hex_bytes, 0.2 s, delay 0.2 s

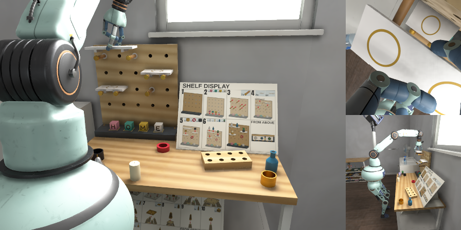R -282 64 1111, -40 91 5, 90 41 -13, 68, tips 0 29 101, 43 22 147, -44 22 147. Base. Camera 502, -1 33 94, 100 2 0

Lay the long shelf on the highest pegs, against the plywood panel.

80080080080B802800A14800800800800800800800800800800800800
